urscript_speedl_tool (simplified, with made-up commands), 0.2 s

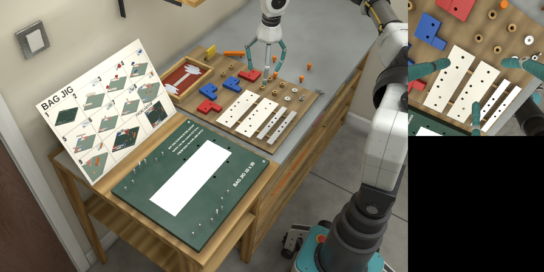R 207 865 1108, 0 100 0, 82 0 -57, 92, tips 0 -53 199, 45 26 199, -45 26 199. Base. Camera 1004, -1 73 68, 100 1 0

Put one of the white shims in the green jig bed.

speedl(in_tool([-0.002, -0.001, -0.001, 0.00, 0.00, 0.00]), a=5)
rq_move(120)
set_thumb([0.000, 0.000, 0.000])
set_index([0.000, 0.000, 0.000])
set_middle([0.000, 0.000, 0.000])
set_base([0.073, 0.246, -0.03])
